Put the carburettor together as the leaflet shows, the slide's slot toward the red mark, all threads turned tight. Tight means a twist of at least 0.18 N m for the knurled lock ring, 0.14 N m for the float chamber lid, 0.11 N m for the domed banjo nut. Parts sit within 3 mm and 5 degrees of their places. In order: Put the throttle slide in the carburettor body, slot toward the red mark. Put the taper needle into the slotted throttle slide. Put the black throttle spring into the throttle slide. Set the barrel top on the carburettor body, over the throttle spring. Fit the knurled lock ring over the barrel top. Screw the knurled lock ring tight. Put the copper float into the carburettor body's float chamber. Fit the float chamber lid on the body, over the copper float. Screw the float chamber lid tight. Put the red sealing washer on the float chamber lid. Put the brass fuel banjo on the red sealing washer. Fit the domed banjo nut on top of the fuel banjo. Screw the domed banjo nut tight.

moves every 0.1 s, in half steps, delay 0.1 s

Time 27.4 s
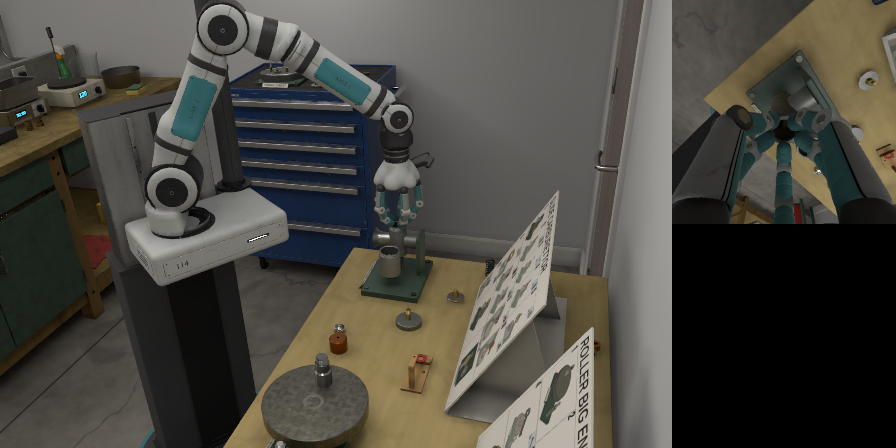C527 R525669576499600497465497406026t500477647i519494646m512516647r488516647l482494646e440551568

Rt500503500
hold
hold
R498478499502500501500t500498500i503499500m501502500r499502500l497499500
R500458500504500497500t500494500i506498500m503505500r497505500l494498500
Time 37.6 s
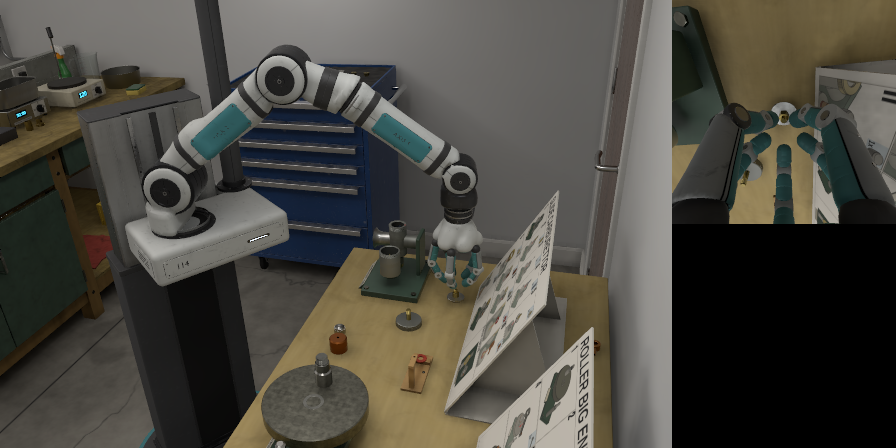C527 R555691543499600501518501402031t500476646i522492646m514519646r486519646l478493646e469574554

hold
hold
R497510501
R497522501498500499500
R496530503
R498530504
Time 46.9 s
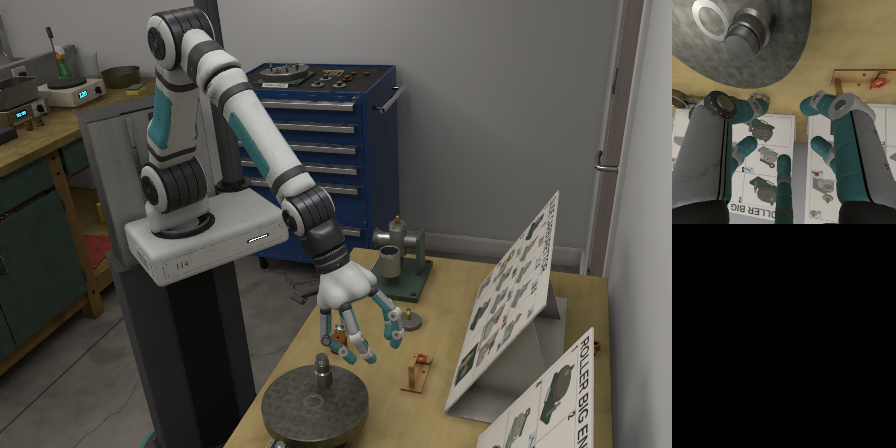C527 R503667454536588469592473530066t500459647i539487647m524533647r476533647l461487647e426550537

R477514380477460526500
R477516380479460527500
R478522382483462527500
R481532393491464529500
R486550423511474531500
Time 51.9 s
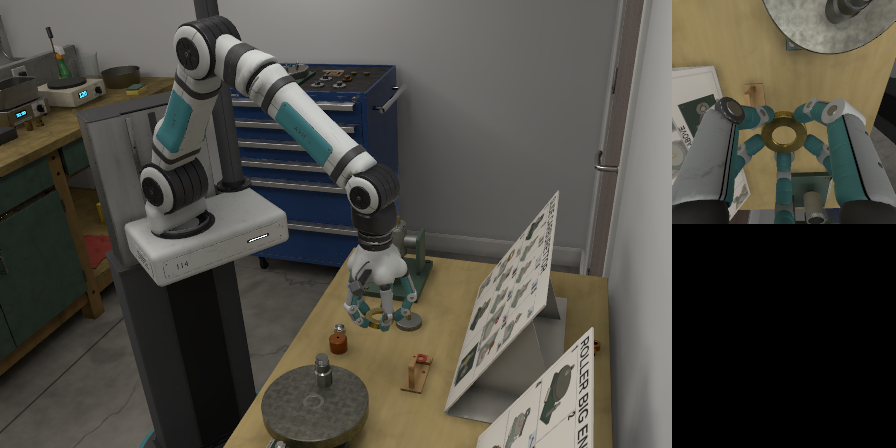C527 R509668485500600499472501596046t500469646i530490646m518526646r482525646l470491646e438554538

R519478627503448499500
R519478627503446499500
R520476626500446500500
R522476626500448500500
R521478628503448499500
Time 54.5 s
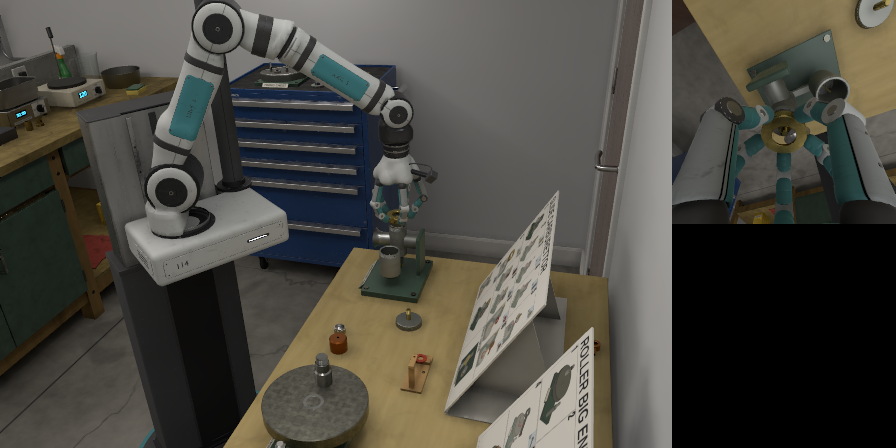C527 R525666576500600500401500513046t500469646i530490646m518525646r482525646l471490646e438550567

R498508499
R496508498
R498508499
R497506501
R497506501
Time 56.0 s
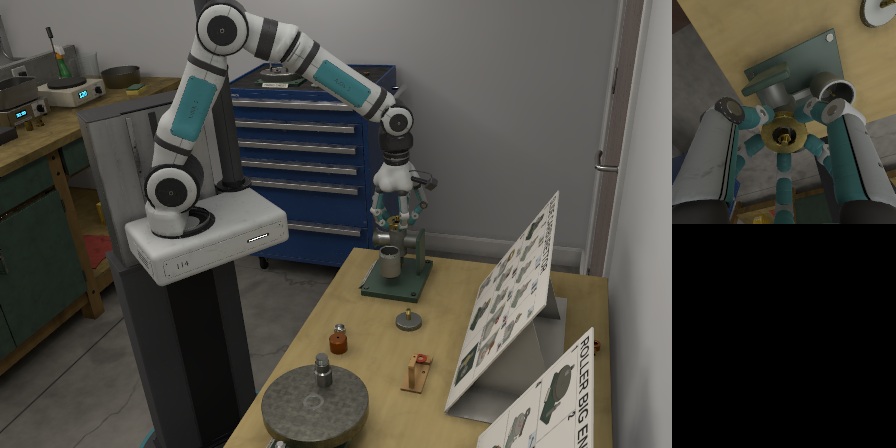C527 R525670576500600500401500513046t500469646i530490646m518526646r482525646l471490646e440551567

R498498499500586500500
R498498499500604500500
R498498499500606500500i487506495r507491496
R497500501500606500500
R497500501500606500500
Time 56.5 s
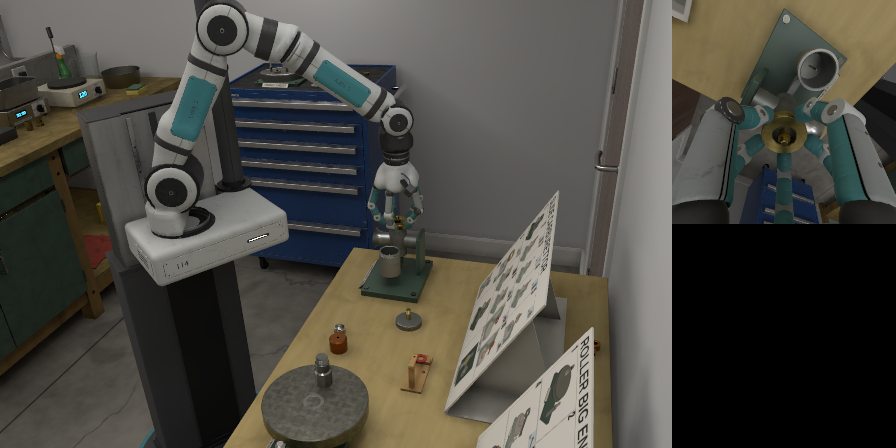C527 R525670576500600500426499567046t500469646i530490646m519525646r482525646l471491646e440551567

R497498501500606500500
R497498501500606500500
R497500501500606500500
R497500501500606500500
R497498501500606500500
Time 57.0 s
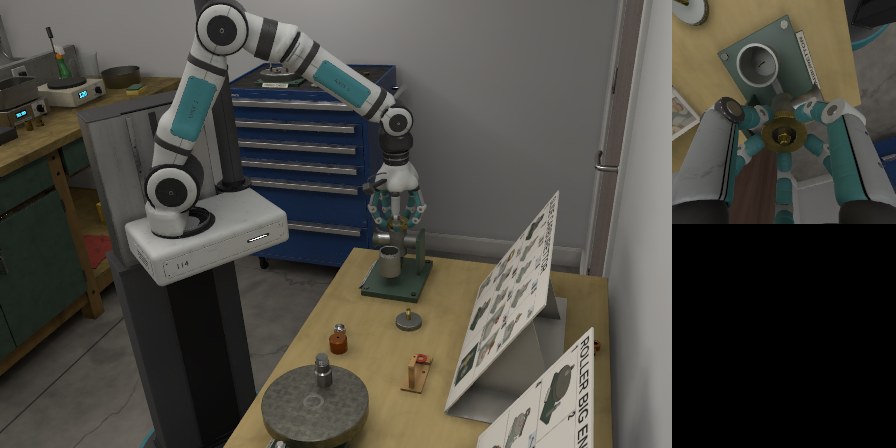C527 R525670576500600500524500597046t500469646i530490646m519525646r482525646l471490646e440551567

R497498501500606500500
R497500501500606500500
R497500501500606500500
R497498501500606500500
R497498501500606500500
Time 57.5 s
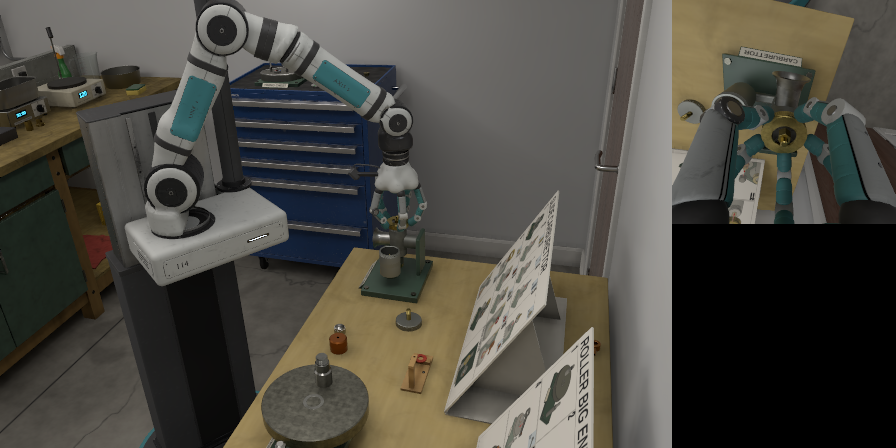C527 R525670576500600500594500534046t500469646i530490646m519525646r482525646l471491646e440551567

R497498501500606500500
R497500501500606500500
R497500501500606500500
R497498501500606500500
R499498502500606500500
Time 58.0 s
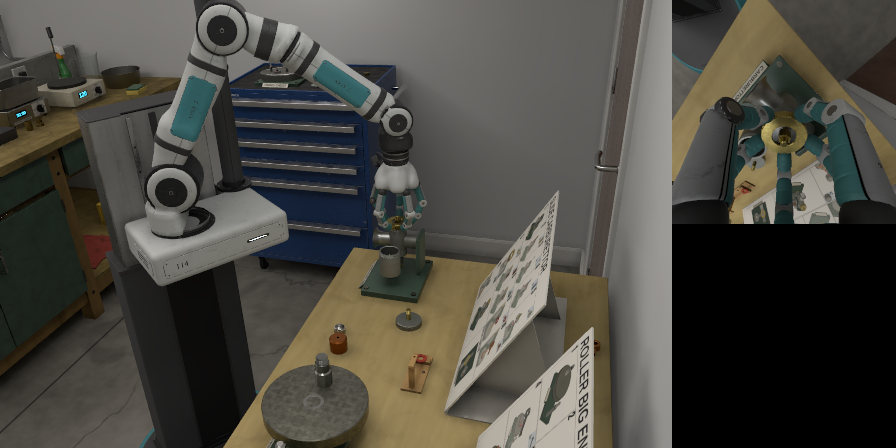C527 R525670576500600500581500441046t500469646i530490646m519526646r482525646l471491646e440551568

R499500502498606499500
R497498501498606499500
R497498501501606498500
R498500499501606498500
R498498499500606500500
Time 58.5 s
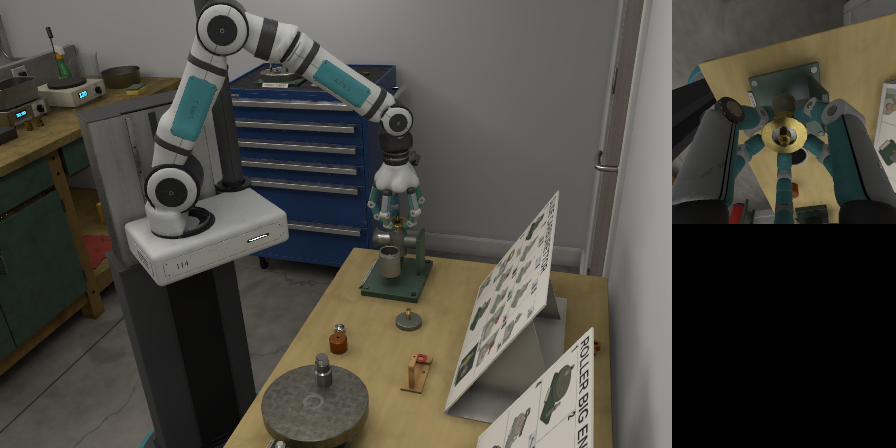C527 R525670576500600499505499400047t500469646i530491646m519526646r482526646l471491646e440551568

R499498502500604500500
R497500501500574500500
R497498501500534500500
Ri487506494m492487494r506490495l512501495
hold
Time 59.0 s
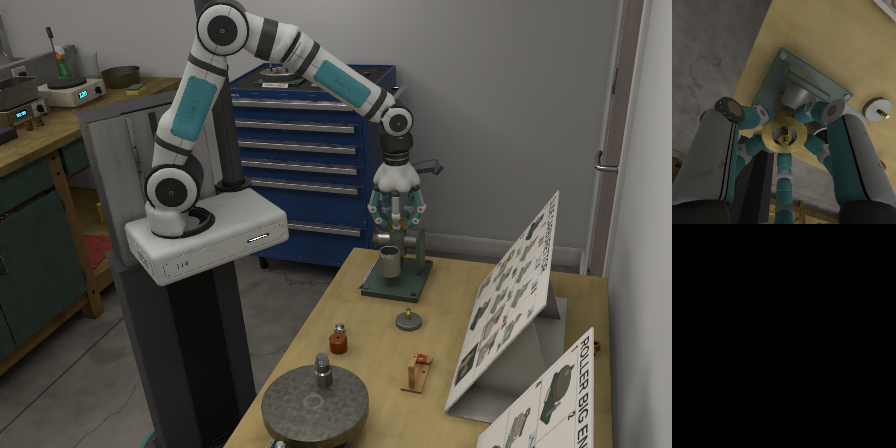C527 R525670576500600500431500428047t500469646i530491646m519526646r482526646l471491646e440551568

R498500499t501507498i488505495m493489495r506491496l511501496
Rt500503499i494502498m497495498r503496499l505501499
Rt500500499i500499500m501500500r500501500l500501500
Rt500499500i501500500l499500500
Ri501500500m501500500r500501500
Rt500499500i501500500m501500500r500501500l499500500
Rt500498500i502499500m501501500r499502500l498500500
Rt500496500i504499500m503504500r497504500l496499500
R497498501r498503500
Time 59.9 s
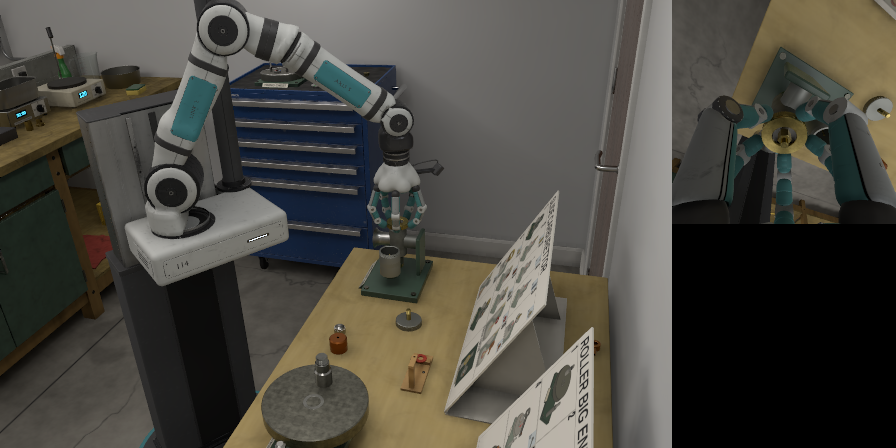C527 R525670576499600500430499429051t500467646i532490647m520528647r481528646l469490646e441551568

Rm502502500
R498498499500498500500t500498500i501499500l498499500
R498498499500468500500r499500500
R498498499501428498500
R497500501501402498500
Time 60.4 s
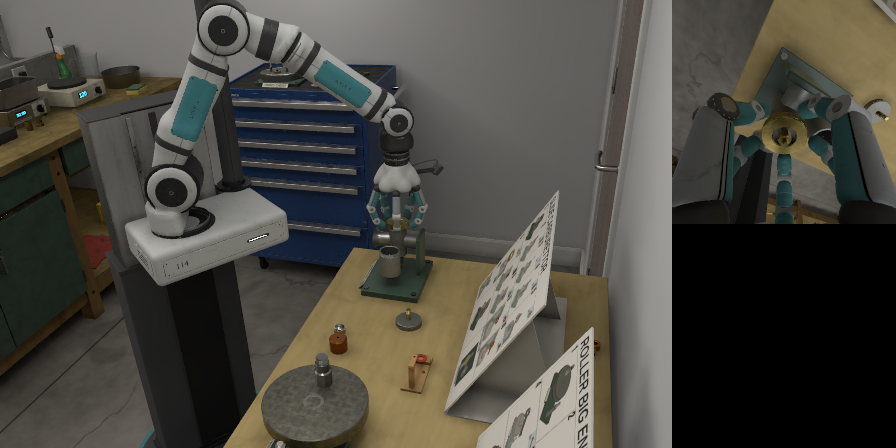C527 R525670576499600500437499423059t500463646i536489647m522531647r478530646l465489646e441551568

R498500499500396500500
R498500499500394500500
R498500499500394500500
R496498500500396500500
R497498501500396500500
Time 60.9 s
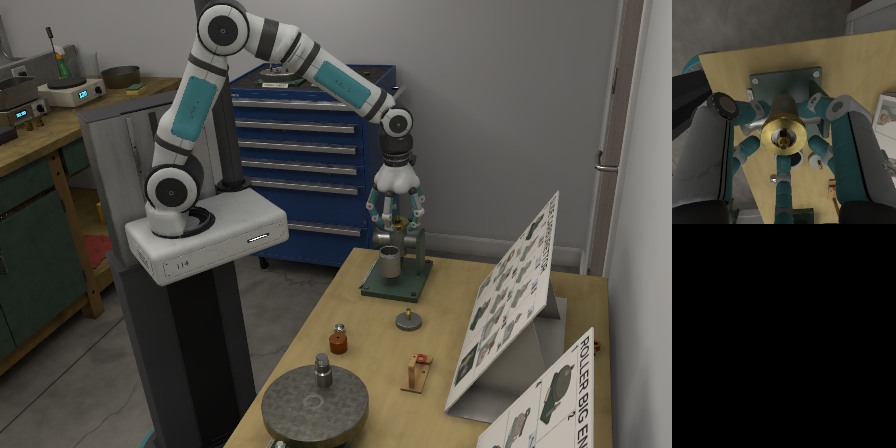C527 R525670576500600500516500401059t500462646i536488647m522531647r478530646l464489646e441551568

R498498499502394501500
R498498499500394500500
R498498499500396500500
R497498501500396500500
R498498499500394500500
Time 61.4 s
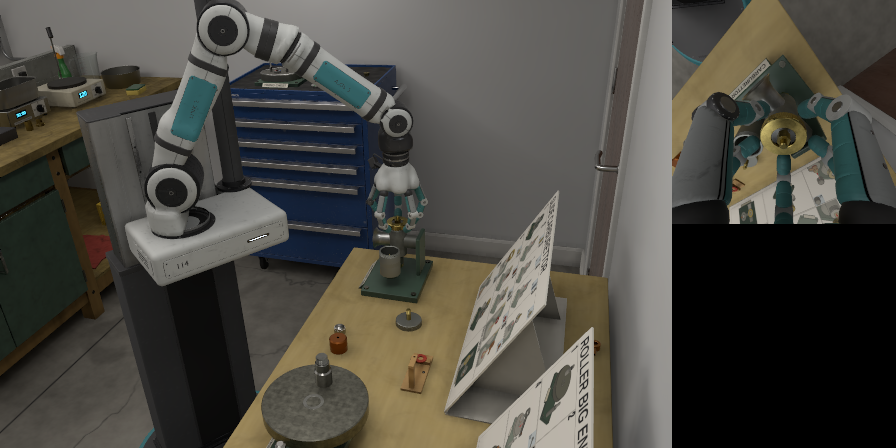C527 R525670576500600500594500467059t500462646i536488647m522531647r478530646l464489646e441551568

R498498499500394500500
R498498499500394500500
R497498501500394500500
R497498501500396500500
R498498499500396500500
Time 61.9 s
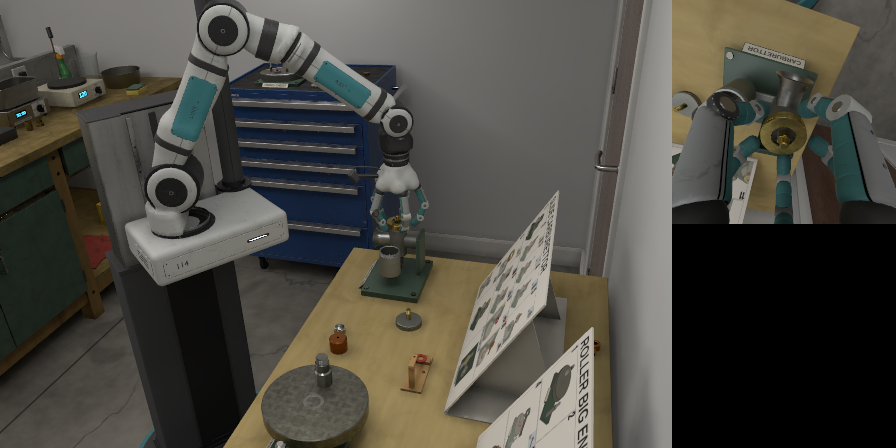C527 R525670576500600500580500560059t500462646i536488647m522531647r478530646l464489646e441551568

R498498499500394500500
R498498499500394500500
R497498501500396500500
R497498501500396500500
R498500499500394500500
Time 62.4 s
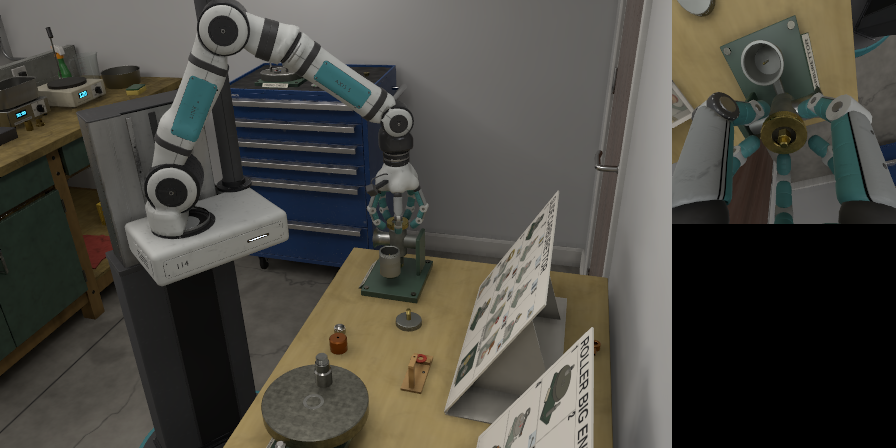C527 R525670576500600500496500600059t500462646i536488647m522531647r478530646l464489646e441551568

R498500499501394498500
R498498499501394498500
R496496500500418500500
R496498500500460500500
hold
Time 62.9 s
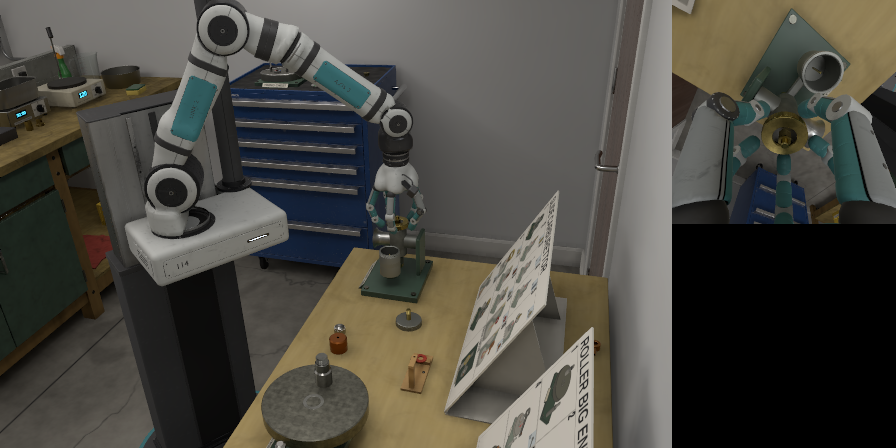C527 R525670576500600500418500558059t500462646i536488647m522531647r478530646l464489646e440551568

R498498499
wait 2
Rt500501500i498501500m499499500r501499500l501500500
Rt500505500i495502500m497496500r503497500l504501500
hold
Rt500505500i495501500m497496500r503496500l504501500
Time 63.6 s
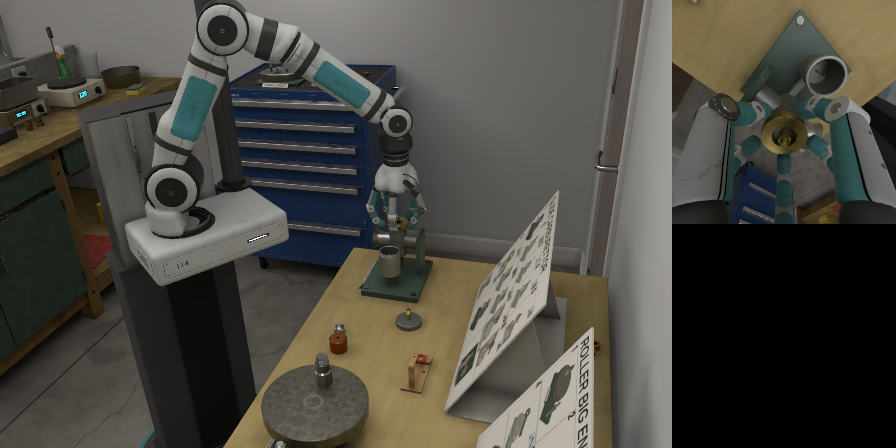C527 R525670576500600500416500554055t500465646i533489647m521529647r479529646l466489646e440551568

Rt500505500i495501500m497496500r502496500l504501500
Rt500499500i499500500r502496500l504501500
Rt500502499i497501498m498498499r501498499l502501499
Rt500506497i491503496m495494496r504494497l506502497
Rt500510496i486504494m493490494r507491495l511504495
Rt500511496i485505494m492489494r508490495l512504495
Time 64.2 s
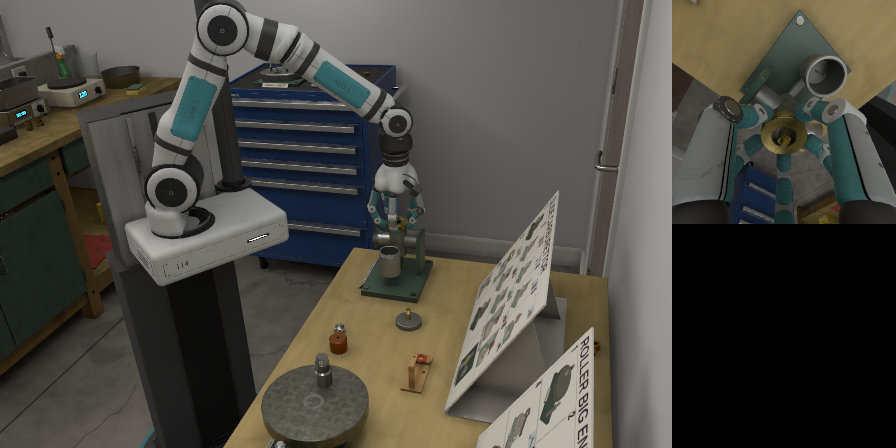C527 R525670576500600500416500554047t500468646i530490646m518525646r482525646l470490646e440551568

R498498499500506500500
R498498499500542500500
R497498501500582500500t500509497
R497498501500602500500i487504495l512503495
R497498501500606500500
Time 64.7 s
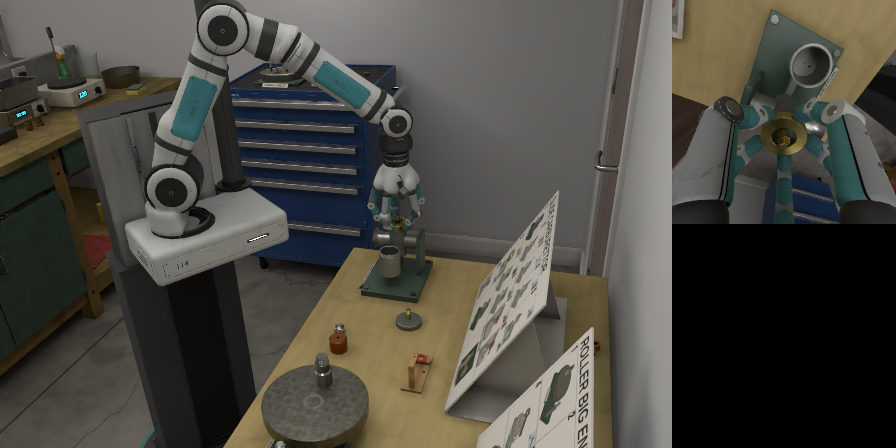C527 R525671576500600500436500577046t500469646i530490646m518525646r482525646l470491646e441551568

R498498499500606500500
R498498499500606500500
R498498499500606500500
R497498501500606500500
R497498501500604500500
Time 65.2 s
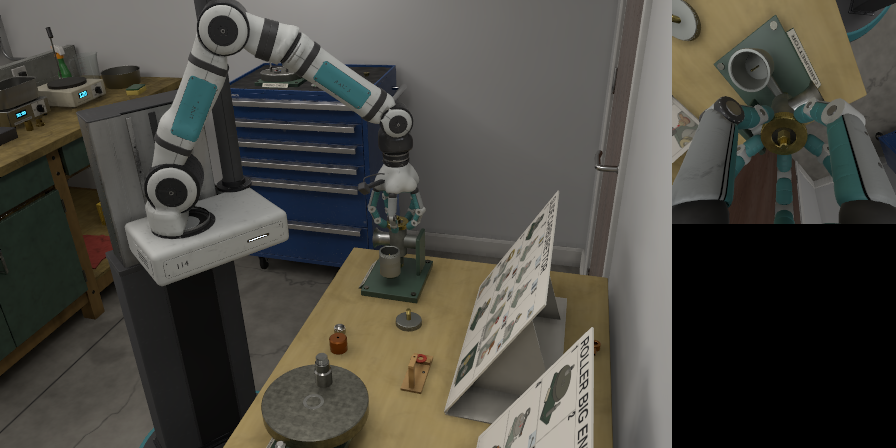C527 R525671576500600500537500593046t500469646i530490646m518525646r482525646l470491646e441551568

R498498499500604500500
R498498499500606500500
R498498499500606500500r507489495l512502496
R498498499500606500500
R497498501501606498500
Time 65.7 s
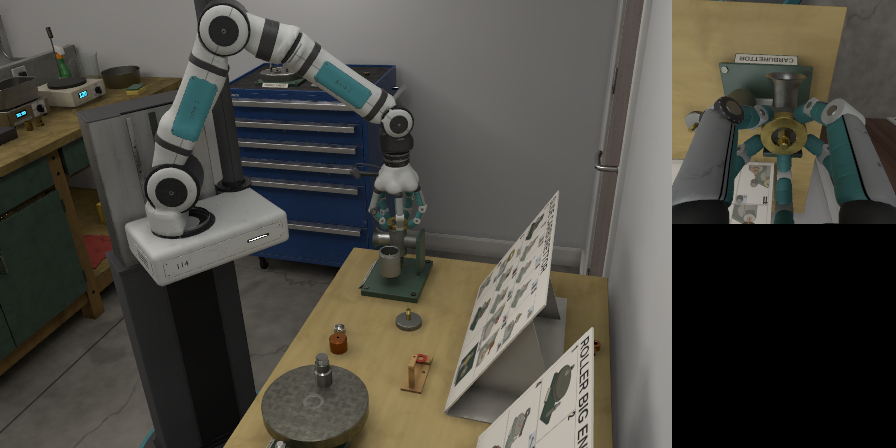C527 R525671576499600500598501521046t500468646i530490646m518525646r482525646l470490646e441551568

R497498501501606498500
R498498499500606500500
R498498499500604500500
R497498501500604500500
R497498501501606498500m494489496r508490495l513503495
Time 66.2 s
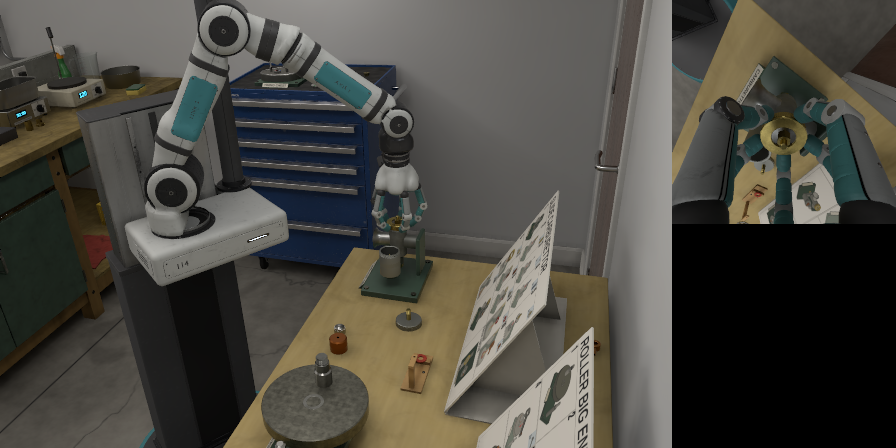C527 R525671576500600500573500431046t500468646i530491646m518525646r482525646l470490646e441551568

R497498501500606500500
R497498501500606500500
R497498501500606500500
R497498501498606499500
R497498501498604499500
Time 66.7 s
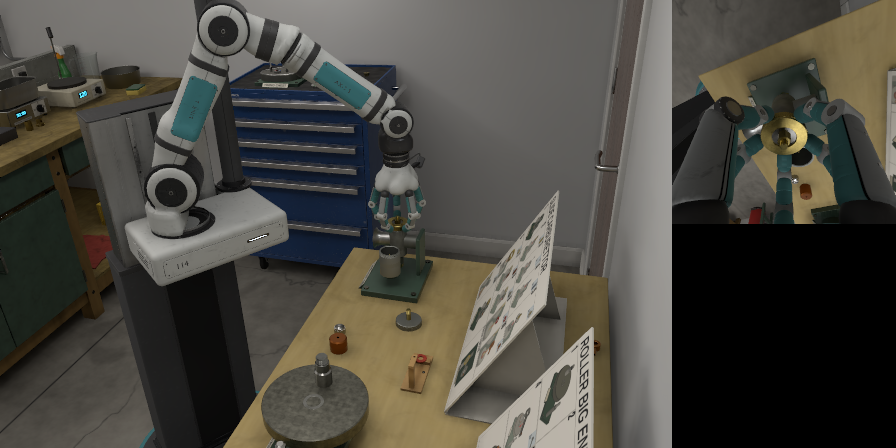C527 R525671576500600500483500401046t500469646i530490646m519525646r482525646l470490646e441551567

R497498501500602500500
R497498501500570500500
R498498499500530500500
hold
hold
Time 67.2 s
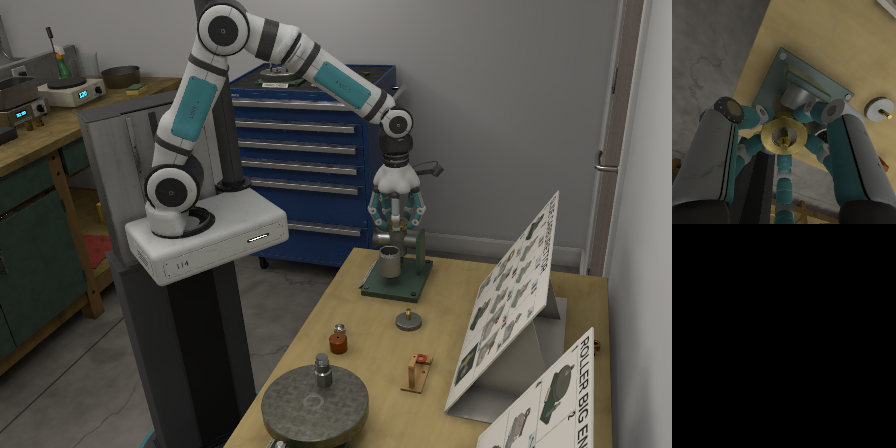C527 R525671576500600500430500429046t500469646i530490646m519525646r482525646l470490646e441551568

Rt500508497i489504496m493491496r506491496l510502496
Rt500503499i495502499m497496499r502496499l504501499
Rt500499500i500499500m501500500r500501500l499500500
Rm501500500
Rt500499500i501500500m501500500r500501500
Rm501501500l500499500
Rt500498500i502499500m501502500r499502500l498499500
Rt500496500i504498500m503504500r497504500l496498500
Rm502503500
Rr498502500
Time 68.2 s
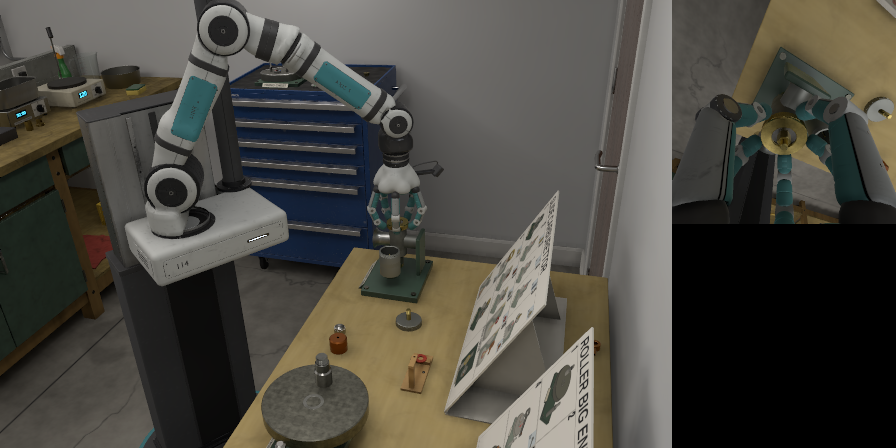C527 R525671576500600500430500429056t500464647i534489647m521529647r480529646l466489646e441551568

R497498501500496500500t500499500
R497498501500464500500i501500500m500501500
R498498499501424498500r499500500
R498498499501402498500
R498498499500396500500
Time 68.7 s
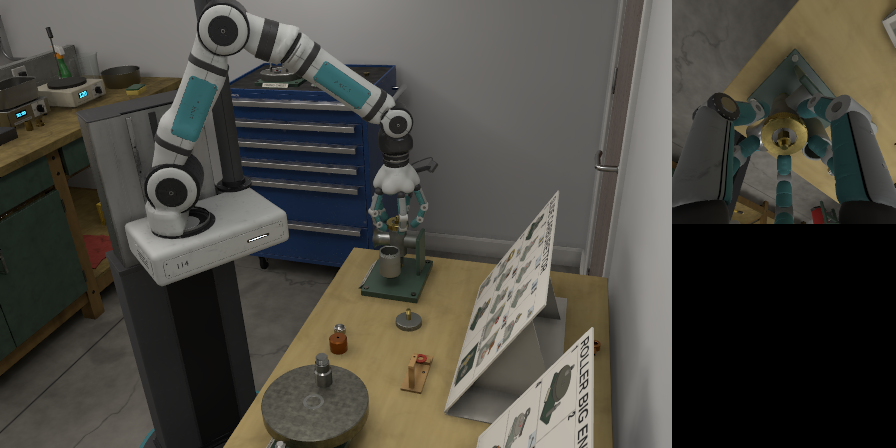C527 R525671576500600500452500412059t500463647i536488647m522530647r478530646l464488646e441551568

R497498501500394500500
R497498501500394500500l499500500
R498498499500396500500
R498498499500396500500
R498498499500394500500
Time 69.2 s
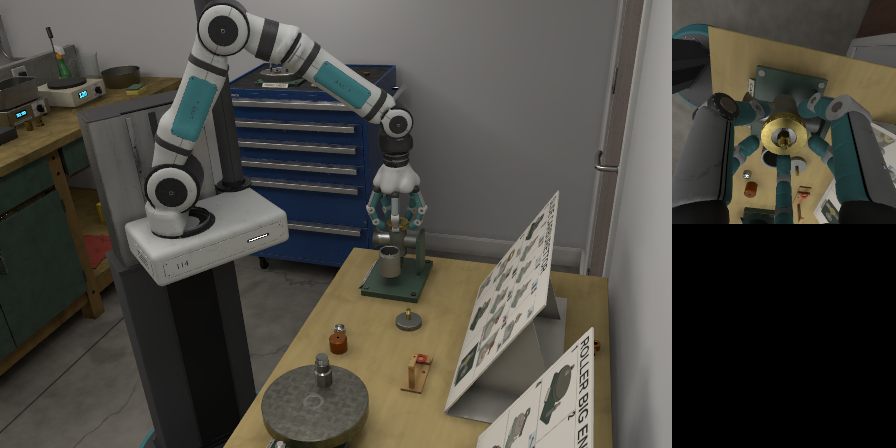C527 R525671576500600500554500416059t500462647i536488647m522531647r478530646l464488646e441551568

R498498499500394500500
R498498499500394500500
R497498501500396500500
R497498501500396500500
R498498499500394500500
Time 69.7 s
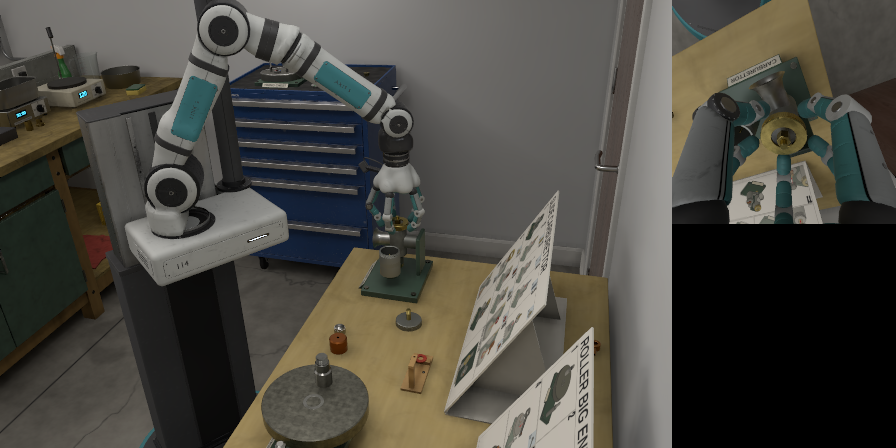C527 R525671576500600500599500487059t500462647i536488647m522531647r478530646l464488646e441551568

R498498499500394500500
R498498499500396500500
R497498501500396500500
R497498501500394500500
R498498499500394500500
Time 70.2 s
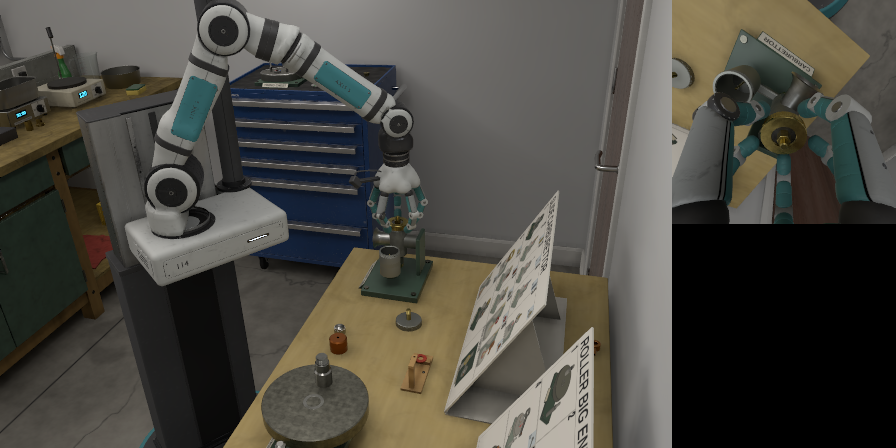C527 R525671576500600500566500575059t500462647i536488647m522531647r478530646l464488646e441551568

R498498499500394500500
R498498499500396500500
R497498501500396500500
R497498501500394500500
R498498499500394500500
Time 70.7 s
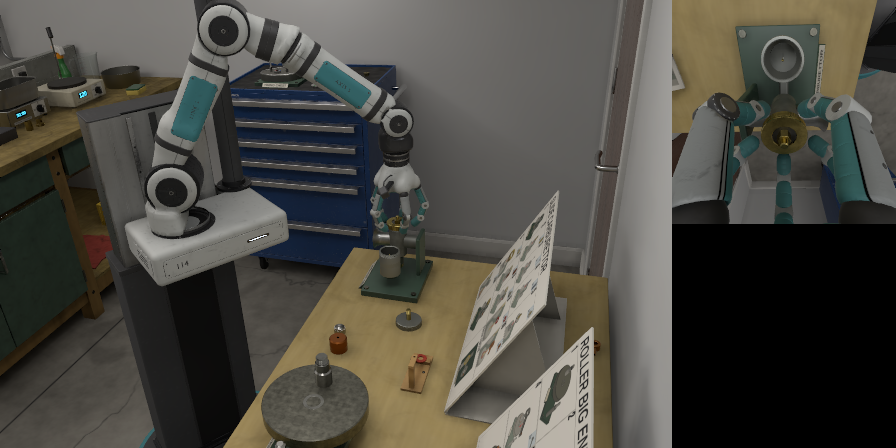C527 R525671576500600500475500597059t500462647i536488647m522531647r478530646l464488646e441551568

R498498499500396500500
R496500498500422500500
R496500500500464500500
hold
R498498499501500498500
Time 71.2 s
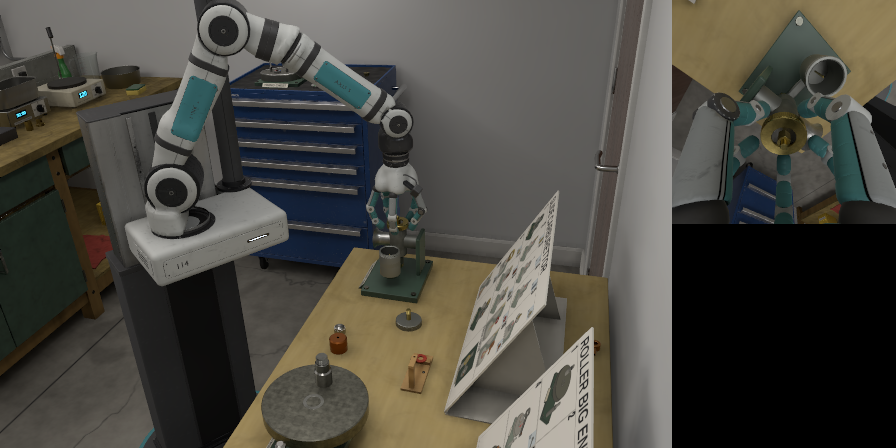C527 R525671576500600499416500554059t500462647i536488647m522531647r478530646l464488646e441551568

R498498499
Ri499500500m499499500
Rt500504500i496502500m497496500r502497500l503501500
Rt500505500i494502500m497495500r503496500l504501500
Rt500505500m497495500
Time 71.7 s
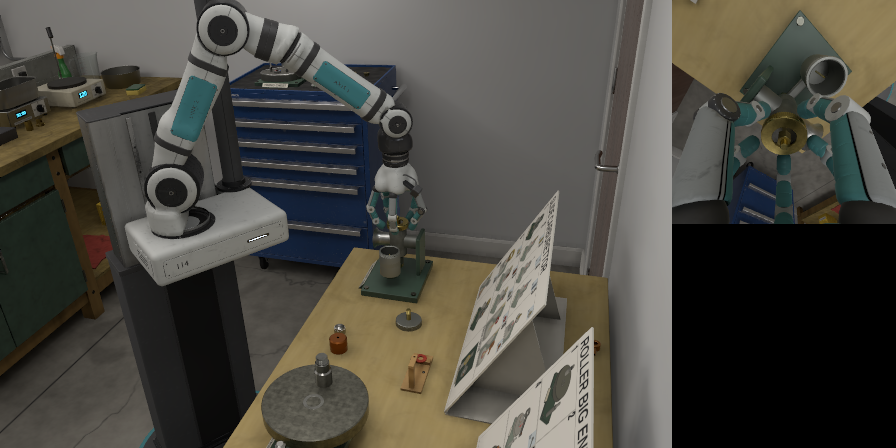C527 R525671576500600500416500554055t500464647i534489647m521529647r478529646l465488646e440551568

Rt500505500i495502500m497496500r503496500l504501500
Rt500504500i499500499m499499499r503496500l504502500
Rt500500499l504502500
Rt500502499i497501499m498497499r501499499l501500500
Rt500506498i491503497m494492497r504494497l505501498
Rt500510497i486505495m491488495r507490495l510503496
Rt500512496i484505494m490486494r509488495l512504495
